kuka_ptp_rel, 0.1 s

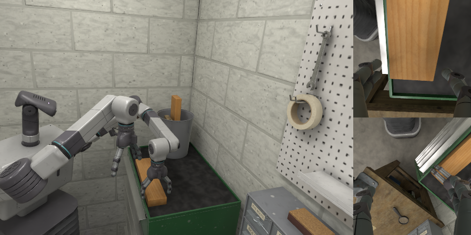R joints 125 -1 -68 75 109 -115 -5, 513 100 263, 0 0 -100, 0 100 0, 126, tips 0 -75 146, 12 74 147, -12 74 147. L joints -33 138 41 93 -58 76 77, 572 244 55, 0 0 -100, 71 71 0, 107, tips 0 62 146, 12 -61 147, -12 -63 146. Torso joints 190. Camera 1034 -571 772, -40 85 -34, 89 45 6

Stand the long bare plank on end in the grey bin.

L: PTP_REL {A1 -0.61, A2 -0.07, A3 -0.26, A4 -0.28, A5 -0.06, A6 -0.54, A7 -0.30}
L: GRIP(104.8)
L: SET_middle({middle_x 0.0, middle_y 1.2, middle_z 0.0})
